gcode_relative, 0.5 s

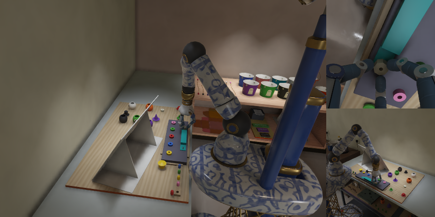R 261 -344 62, -1 0 -100, 100 -8 -1, 24, tips 0 -21 145, 17 10 145, -17 10 145. Base. Camera 289 825 787, 8 -88 -47, -99 -12 6

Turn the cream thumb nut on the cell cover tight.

G91 G1 X0.9 Y-0.2 Z-6.9 A-0.1 B-0.7 C60.8 S29.0
M100 (thumb) 0.0 0.1 0.5
M100 (index) 0.1 -0.1 0.8
M100 (middle) 0.3 0.2 0.9
